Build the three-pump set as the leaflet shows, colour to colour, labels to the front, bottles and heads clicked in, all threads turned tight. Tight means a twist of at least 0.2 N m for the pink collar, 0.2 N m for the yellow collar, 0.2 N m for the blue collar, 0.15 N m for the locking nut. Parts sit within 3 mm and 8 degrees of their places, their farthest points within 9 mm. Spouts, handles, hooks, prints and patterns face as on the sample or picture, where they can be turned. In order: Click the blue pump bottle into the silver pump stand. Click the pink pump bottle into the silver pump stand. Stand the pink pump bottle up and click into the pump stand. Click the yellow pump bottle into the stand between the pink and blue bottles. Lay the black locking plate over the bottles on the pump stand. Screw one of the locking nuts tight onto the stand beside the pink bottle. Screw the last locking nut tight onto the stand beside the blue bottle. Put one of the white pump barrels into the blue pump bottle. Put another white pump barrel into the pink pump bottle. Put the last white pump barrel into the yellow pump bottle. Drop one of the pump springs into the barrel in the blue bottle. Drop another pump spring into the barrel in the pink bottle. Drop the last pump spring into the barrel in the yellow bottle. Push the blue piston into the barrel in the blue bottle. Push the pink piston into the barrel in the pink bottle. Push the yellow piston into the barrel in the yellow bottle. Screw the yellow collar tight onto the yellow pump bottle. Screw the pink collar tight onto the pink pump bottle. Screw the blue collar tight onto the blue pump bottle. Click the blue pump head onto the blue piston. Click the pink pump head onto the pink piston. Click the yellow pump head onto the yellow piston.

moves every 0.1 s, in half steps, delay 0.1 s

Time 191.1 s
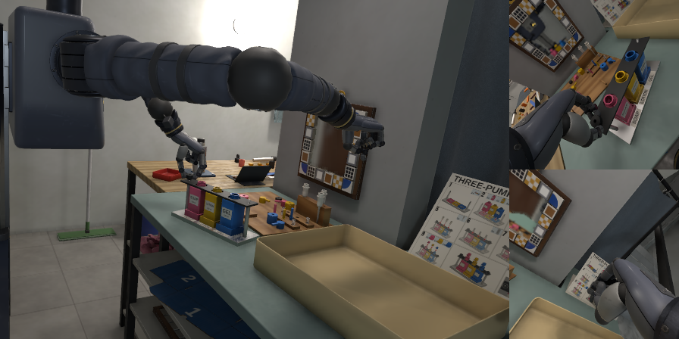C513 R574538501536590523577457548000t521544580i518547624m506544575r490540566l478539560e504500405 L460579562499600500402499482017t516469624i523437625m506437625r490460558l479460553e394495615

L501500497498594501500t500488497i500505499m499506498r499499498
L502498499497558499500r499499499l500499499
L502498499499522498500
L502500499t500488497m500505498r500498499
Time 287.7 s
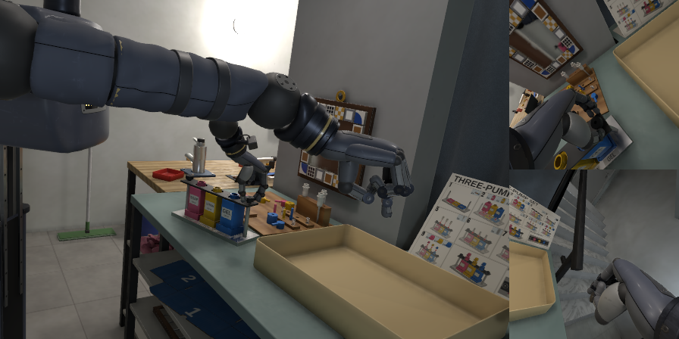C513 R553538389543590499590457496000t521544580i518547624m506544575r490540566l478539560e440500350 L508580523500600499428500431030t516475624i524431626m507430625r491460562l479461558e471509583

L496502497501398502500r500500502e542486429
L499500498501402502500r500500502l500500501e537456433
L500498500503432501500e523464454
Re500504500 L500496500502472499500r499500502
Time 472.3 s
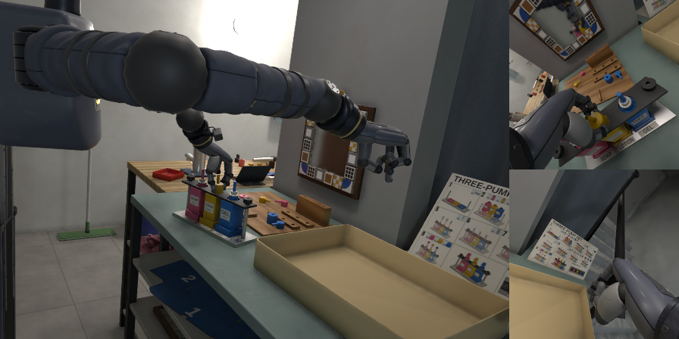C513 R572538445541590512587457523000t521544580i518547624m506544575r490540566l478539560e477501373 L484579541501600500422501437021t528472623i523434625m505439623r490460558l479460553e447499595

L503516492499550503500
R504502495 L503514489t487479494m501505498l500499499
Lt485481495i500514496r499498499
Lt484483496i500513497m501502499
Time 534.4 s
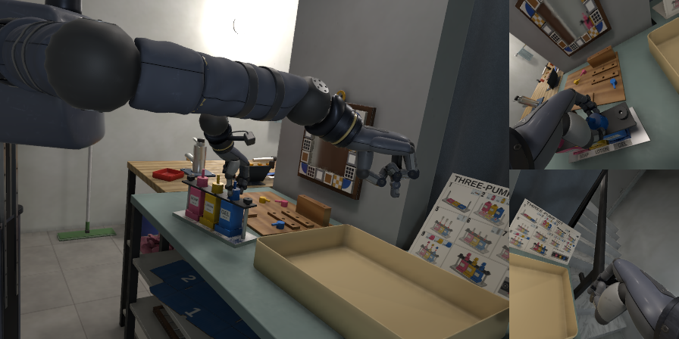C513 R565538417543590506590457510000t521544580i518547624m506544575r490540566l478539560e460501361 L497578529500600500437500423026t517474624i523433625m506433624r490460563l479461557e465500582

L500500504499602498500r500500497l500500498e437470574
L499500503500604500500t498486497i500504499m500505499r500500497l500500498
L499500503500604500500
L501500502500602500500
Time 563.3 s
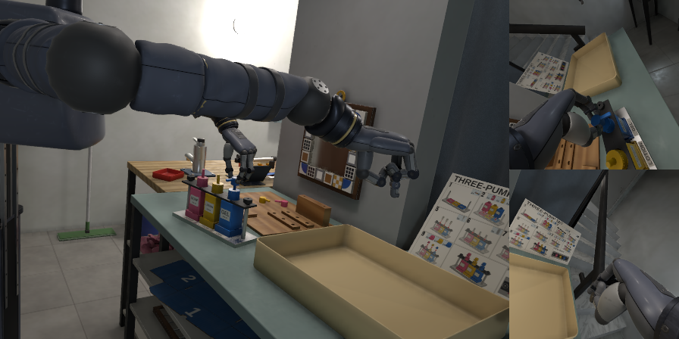C513 R566538417542590506590457510000t521544580i518547624m506544575r490540566l478539560e460502361 L496569529500600499420501560015t516467623i524437625m506437625r490457556l478458551e436494609

Lt501491498i499504499m500504499
Lt500501500i500499500m500499500
Lt500502500i500498500m500498500
Lt500502499i500497499m500497499
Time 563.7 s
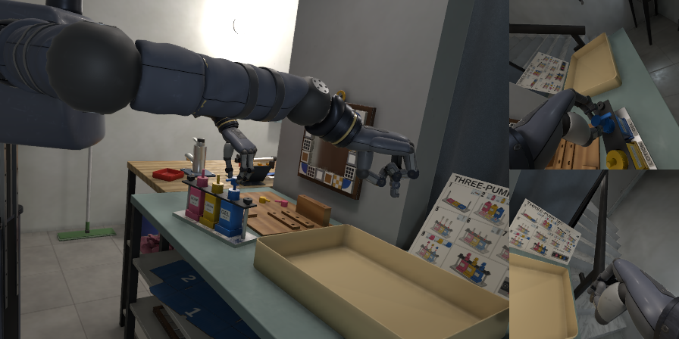C513 R566538418542590506590457510000t521544580i518547624m506544575r490540566l478539560e460502361 L496568529500600499420501560017t515469624i524436625m506437625r490457556l478458551e436494609

Lt500503500i500496500m500496500
L498500501t500510500i500491500m500491500r500502503l500500503
Li500494501r500503504l500501503
Li500496500r500502506l501502506
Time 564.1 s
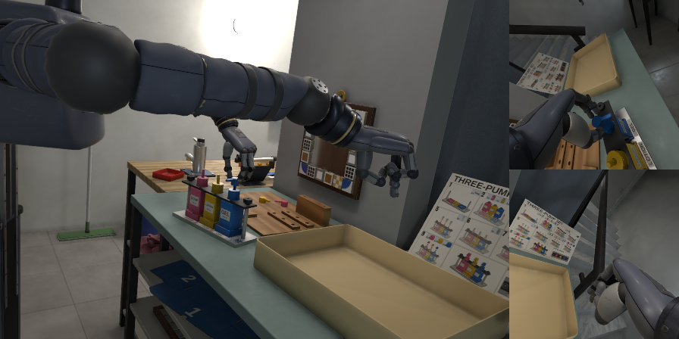C513 R565538417543590506590457510000t521544580i518547624m506544575r490540566l478539560e460502361 L496568529501600499420501560028t515474624i524430625m506431625r490458557l478459552e436494609

Ll500501503
L500498500t500501501l500500503
L500486500500498500500r500500502l500500502
L502476504500496500500r500500502e496482500
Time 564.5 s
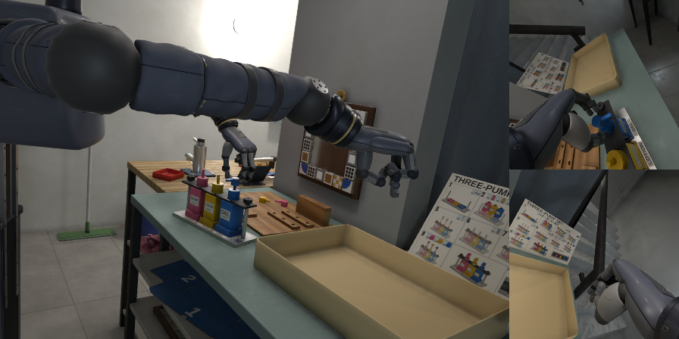C513 R565538417542590506590457510000t521544580i518547624m506544575r490540566l478539560e460502361 L496568529501600499420501560039t515480624i524426625m506426625r490460563l478460557e436494609

L506474524500488500500r500500502
L510478545501478502500r500500502l500500501
L511488560501470502500
L515494567503466501500
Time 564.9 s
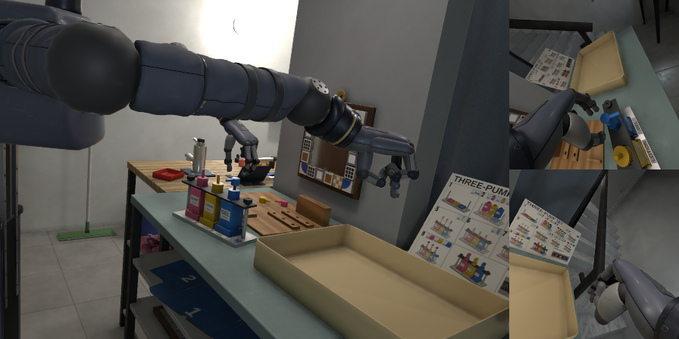C513 R565538417542590506590457510000t521544580i518547624m506544575r490540566l478539560e460502361 L497563534500600499415501552039t515480625i524426625m506426625r490460565l478460558e432491611

L517498568502466499500l501501501
L517498563500468500500
L513498554501474502500
L509498543501484502500
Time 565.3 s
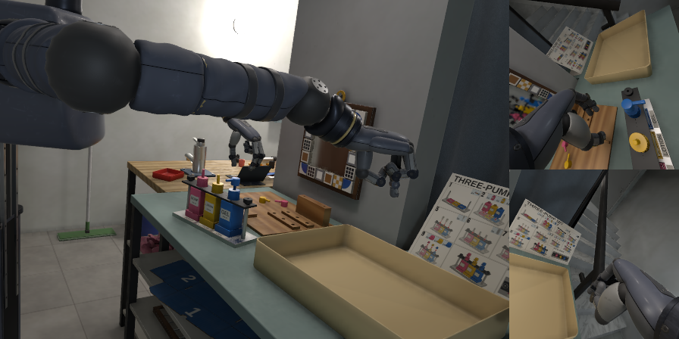C513 R565538417543590506590457510000t521544580i518547624m506544575r490540566l478539560e460502361 L501562548500600500404500529039t515480625i524426625m506426625r490460566l479461560e425493614

L506498524e492494502
L503500510502498499500
hold
L499502498500500500500
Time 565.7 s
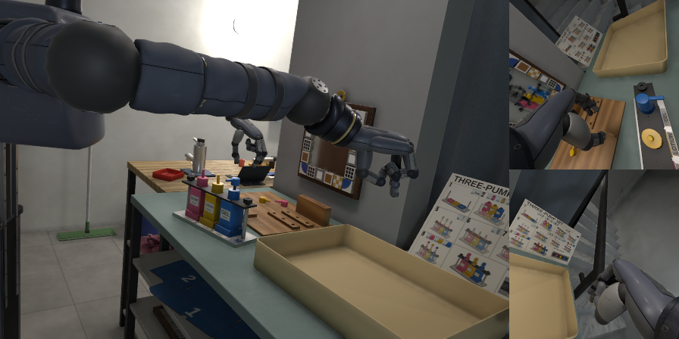C513 R565538417543590506590457510000t521544580i518547624m506544575r490540566l478539560e460501361 L502561554500600500402500522039t515480625i524426625m506426625r490460566l479461560e423493615

L499500498 B500500499
B500500489
B500500472
R500500496 L500500496 B500500456
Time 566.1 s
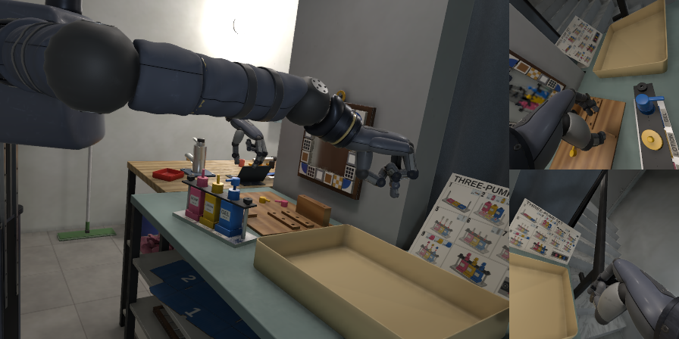C513 R565538416543590505590457509000t521544580i518547624m506544575r490540566l478539560e459502360 L503562553500600500403500523039t515480625i524426625m506426625r490460566l479461560e424493614

R500500491 B500500452
B500500462
B500500481
R499498507 L499500507
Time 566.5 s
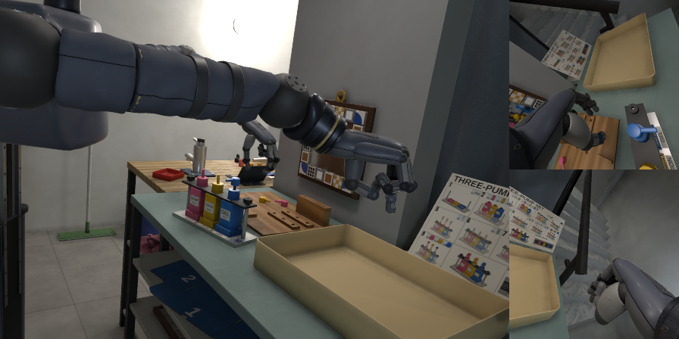C513 R555538392543590500590457498000t521544580i518547624m506544575r490540566l478539560e443501351 L511562536500600500406500535039t515480625i524426625m506426625r490460566l479461560e441493608

R499498512
hold
hold
R502502495
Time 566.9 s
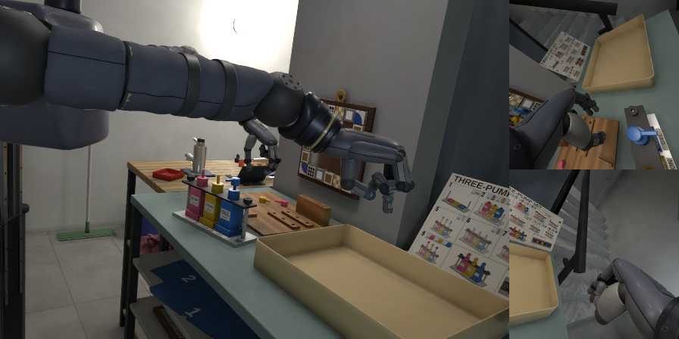C513 R555538393543590499590457497000t521544580i518547624m506544575r490540566l478539560e442502351 L512562537500600500407500536039t515480625i524426625m506426625r490460566l479461560e442493608

hold
hold
hold
L507508519500498500500
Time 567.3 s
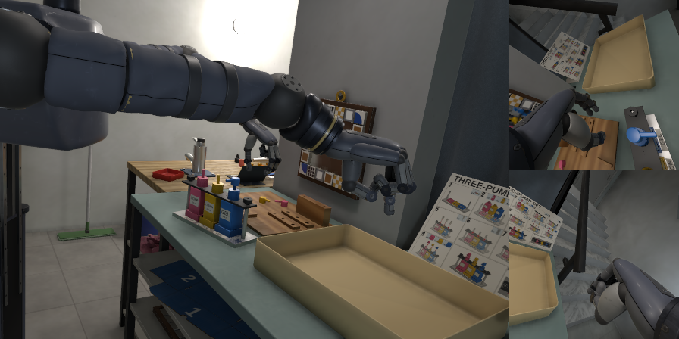C513 R555538392543590500590457497000t521544580i518547624m506544575r490540566l478539560e443502351 L512562536500600500407500536039t515480625i524426625m506426625r490460566l479461560e442493608

L514516536500494500500
L522526554500484500500
L527532569500472500500
L529532573500466500500
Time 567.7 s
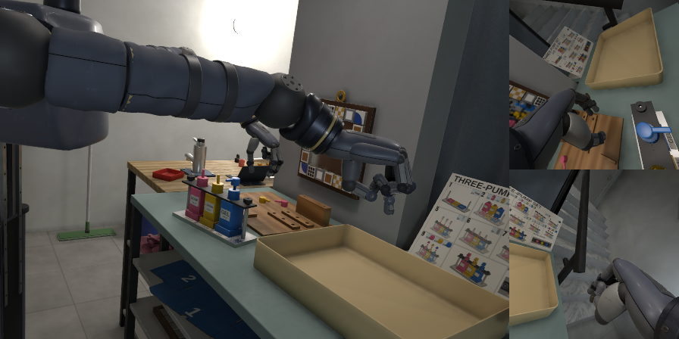C513 R555538392543590500590457497000t521544580i518547624m506544575r490540566l478539560e443502351 L515565543500600500405500530039t515480625i524426625m506426625r490460566l479461560e440495609

L527530569500464500500
L528530567502462499500
L527530565502462499500e507504496
L527528565500462500500
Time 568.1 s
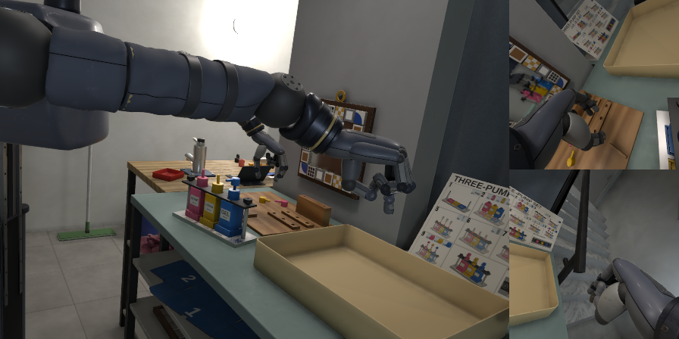C513 R555538392543590500590457497000t521544580i518547624m506544575r490540566l478539560e443502351 L521572559499600500400499504039t515480625i524426625m506426625r490460566l479461560e438498610

L527528565500462500500
L525530566502462499500
L526530568502462499500
L528530567502462499500
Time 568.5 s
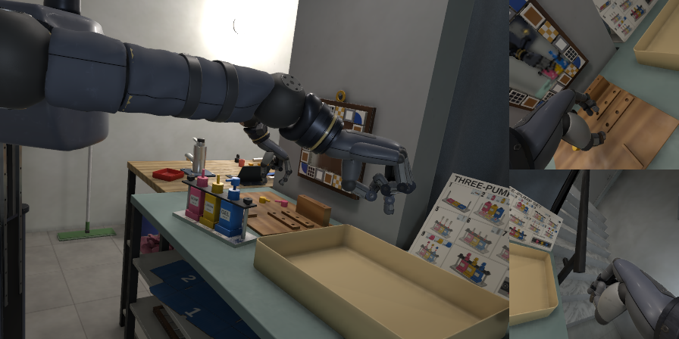C513 R555538392543590500590457497000t521544580i518547624m506544575r490540566l478539560e443502351 L527578573499600500403499475039t515480625i524426625m506426625r490460566l479461560e440500609

L527530565500462500500
L526530563500464500500e527506486
L525530566502464499500e529504482
L526528568502462499500
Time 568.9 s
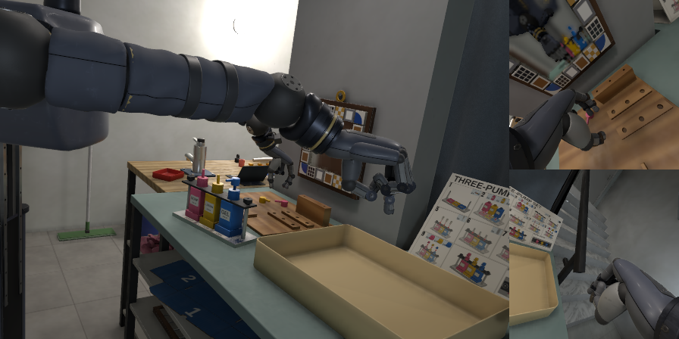C513 R555538392543590500590457497000t521544580i518547624m506544575r490540566l478539560e443502351 L533585587499600499414499449039t515480625i524426625m506426625r490460566l479461560e445502606

L526530568500462500500
L526534568500468500500
L527536565502474499500
L519536544502484499500
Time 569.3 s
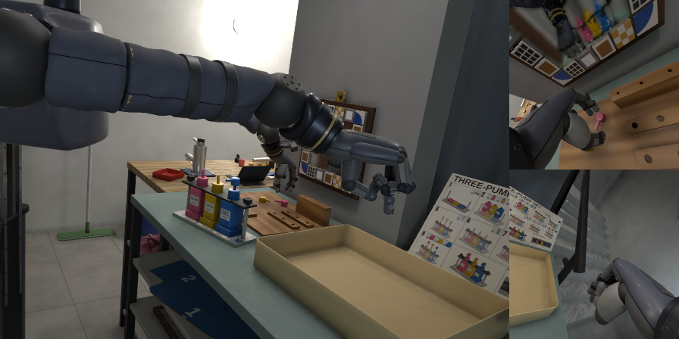C513 R555538392543590500590457497000t521544580i518547624m506544575r490540566l478539560e443502351 L539592602499600499431499428039t515480625i524426625m506426625r490460566l479461560e452505602

L509530522
L502516508
L501504502
hold
